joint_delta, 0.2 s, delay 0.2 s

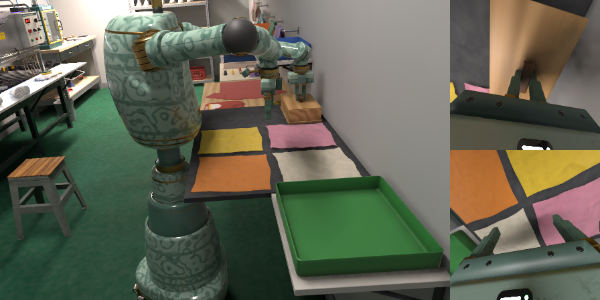R joints 106 36 -112 112 -111 86 -120, 410 -146 170, 0 0 -100, 20 98 0, 110. L joints 81 23 -89 47 113 -95 -37, 602 244 87, 0 0 -100, 100 0 0, 18. Torso joints 435. Base. Camera 259 -1357 583, -1 91 -42, 100 -2 -7

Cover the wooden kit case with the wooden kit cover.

L499500501500499501499522
